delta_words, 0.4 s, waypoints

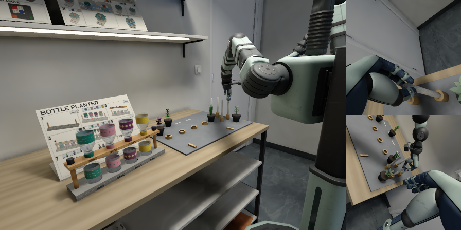R 654 85 1066, 0 100 1, -91 -1 42, 81, tips 13 -10 103, 18 89 104, 3 90 105, -11 90 102. L 378 259 1231, 0 100 0, -35 0 -94, 4, tips 13 -30 104, 20 -47 106, 4 -47 106, -9 -34 55. Base. Camera 1218, -2 28 96, 100 5 0

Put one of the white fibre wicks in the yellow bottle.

R right 0 L left 16 up 154 near 5 tipaway 1 ccw 11 close 4t498492497i500502499m500505497r500500500 B500500500
